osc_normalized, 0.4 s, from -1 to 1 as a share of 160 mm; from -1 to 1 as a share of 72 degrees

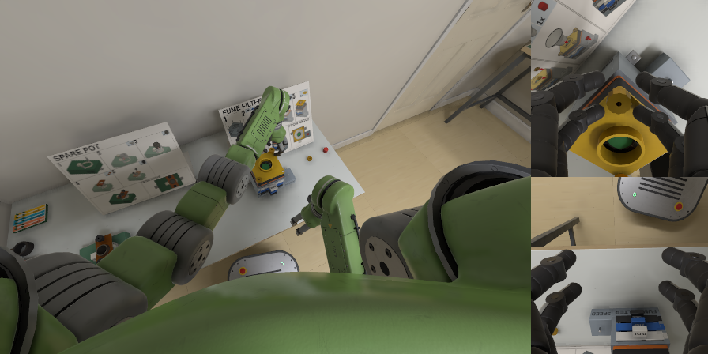R 233 -191 179, 0 0 -100, -26 97 0, 79, tips 18 -48 147, 18 47 146, -18 48 147, -18 -48 147. L 564 -120 162, 0 0 -100, -54 -84 0, 28, tips 19 22 147, 18 -21 146, -18 -23 146, -18 22 146. Base. Camera 95 -12 856, 44 -7 -89, -17 -99 0

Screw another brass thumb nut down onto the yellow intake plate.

[-0.001, 0.002, 0.001, 0.000, 0.000, 0.000, -0.26, 0.000, 0.000, 0.000, 0.000, 0.000, 0.000, 0.000, 0.000, 0.000, 0.000, 0.000, 0.000, -0.016, 0.012, -0.002, 0.004, 0.000, 0.701, 0.54, 0.000, 0.000, 0.000, 0.000, 0.000, 0.000, 0.000, 0.000, 0.000, 0.000, 0.000, 0.000, 0.000, 0.000, 0.000]
